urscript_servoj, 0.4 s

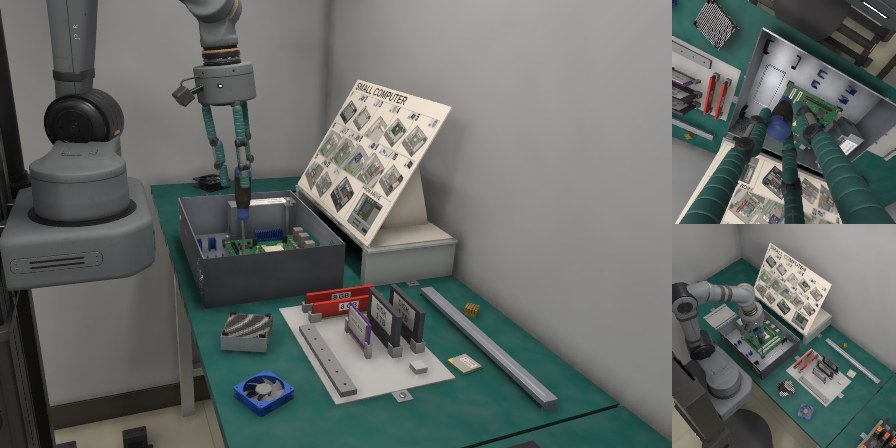R joints -86 104 -6 126 -18 62 -104, 317 70 207, 12 -5 -99, -93 35 -13, 36. Torso joints 718. Base. Camera 102 -894 491, 37 86 -35, 93 -37 5
servoj([-1.5006, 1.8232, -0.1089, 2.1954, -0.3074, 1.0854, -1.8142])
rq_move(183)
set_torso([0.718])
set_base([0.000, 0.000, 0.0000])

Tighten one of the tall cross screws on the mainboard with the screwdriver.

servoj([-1.4140, 1.6291, -0.0527, 2.1398, -0.4439, 1.2048, -0.7881])
rq_move(255)
